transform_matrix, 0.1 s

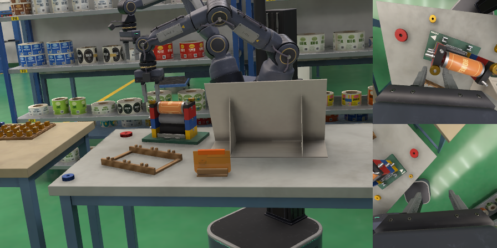R 428 -375 322, 0 0 -100, 0 -100 0, 70. L 531 -88 178, -1 2 -100, -65 76 2, 39. Base. Camera 1567 1494 565, -58 -77 -26, -78 62 -8
right matrix: 1.000 0.000 0.001 0.428 0.000 -1.000 0.000 -0.375 0.001 0.000 -1.000 0.322; gripper: 0.070
left matrix: -0.756 -0.654 -0.006 0.531 -0.654 0.756 0.015 -0.088 -0.006 0.015 -1.000 0.178; gripper: 0.039
base: 0.000 0.000 0.000

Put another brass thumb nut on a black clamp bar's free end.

right matrix: 1.000 0.000 0.000 0.428 0.000 -1.000 0.000 -0.375 0.000 0.000 -1.000 0.322
left matrix: -0.756 -0.654 -0.006 0.531 -0.654 0.756 0.016 -0.088 -0.006 0.016 -1.000 0.178; gripper: 0.035
